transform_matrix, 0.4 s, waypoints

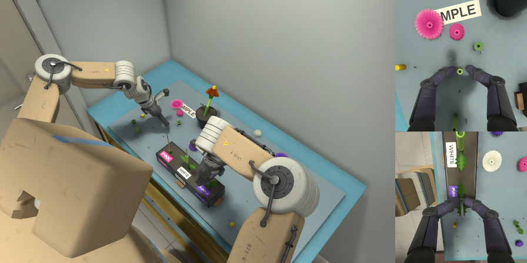R 382 5 115, 3 17 -99, 98 -18 0, 5, tips 0 -10 146, 0 11 146. L 523 342 33, 33 -10 -94, -29 -96 0, 20, tips 0 18 146, 0 -18 147. Base. Camera 26 -281 917, 47 42 -78, 63 -78 -4
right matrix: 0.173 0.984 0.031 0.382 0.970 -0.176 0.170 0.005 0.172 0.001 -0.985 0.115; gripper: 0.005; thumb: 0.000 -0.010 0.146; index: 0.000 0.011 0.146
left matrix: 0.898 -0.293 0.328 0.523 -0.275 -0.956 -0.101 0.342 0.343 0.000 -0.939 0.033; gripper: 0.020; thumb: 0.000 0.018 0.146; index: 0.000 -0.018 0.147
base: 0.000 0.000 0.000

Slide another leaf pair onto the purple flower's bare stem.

right matrix: 0.175 0.984 0.033 0.382 0.969 -0.178 0.169 0.005 0.173 0.003 -0.985 0.095; gripper: 0.000; thumb: 0.000 -0.004 0.143; index: 0.000 0.003 0.143
left thumb: 0.000 0.019 0.146
